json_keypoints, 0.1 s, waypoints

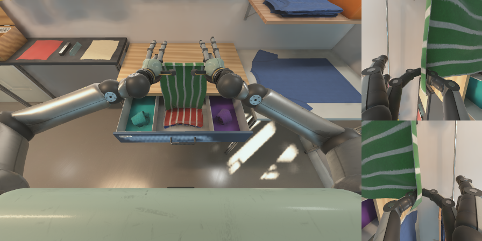R 664 -106 1079, 93 21 -29, 30 1 96, 0, tips 0 -8 142, 23 78 145, 0 4 143, -23 87 141. L 663 88 1075, 93 -21 -30, -31 0 -95, 0, tips 0 8 142, 23 -78 145, 0 -4 144, -23 -78 145. Base. Head 0 57. Camera 125 0 1450, 54 0 -84, 0 -100 0
{"right": {"points": [552.0, -130.7, 1113.6, 661.1, -106.1, 1069.1, 667.0, -105.9, 1088.2], "thumb": [0.0, -8.2, 142.0], "index": [23.0, 77.6, 145.0], "middle": [0.0, 4.0, 142.9], "ring": [-23.0, 87.2, 141.3]}, "left": {"points": [551.8, 112.8, 1111.6, 660.4, 87.8, 1065.9, 666.6, 87.8, 1084.9], "thumb": [0.0, 7.8, 142.4], "index": [23.0, -77.5, 145.5], "middle": [0.0, -4.5, 144.0], "ring": [-23.0, -77.9, 144.7]}, "base": [0.0, 0.0, 0.000], "head": [0.001, 1.002]}

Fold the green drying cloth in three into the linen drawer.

{"right": {"points": [533.2, -130.8, 1096.4, 643.2, -106.3, 1054.0, 648.7, -106.0, 1073.2], "thumb": [0.0, 14.6, 128.1], "index": [23.0, 78.4, 144.9], "middle": [0.0, -29.1, 119.5], "ring": [-23.0, 88.6, 140.6]}, "left": {"points": [533.8, 113.5, 1098.1, 642.3, 88.7, 1052.0, 648.5, 88.7, 1071.0], "thumb": [0.0, -16.7, 127.3], "middle": [0.0, 30.9, 117.5]}, "base": [0.1, 0.2, 0.000], "head": [0.001, 1.000]}
